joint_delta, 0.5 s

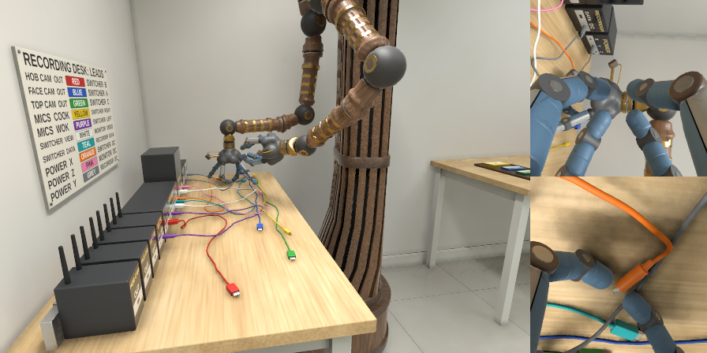R joints -35 1 14 89 0 -90 139, 511 -68 5, 0 0 -100, -46 -89 0, 22, tips 0 -21 163, 146 0 157, 0 20 162, -146 0 157. L joints -68 -57 11 115 -117 -33 3, 390 165 207, 85 -50 -15, 45 56 69, 31, tips 0 25 179, 26 0 179, 0 -26 179, -26 0 179. Torso joints 600. Base. Camera 222 1488 436, 7 -97 -25, -100 -6 -3

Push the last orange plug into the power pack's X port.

R501496500500501505499510t500496500i500500500m501507501r501500500 L500500500500500500500501i500500500m500500500r500500500 B500500500
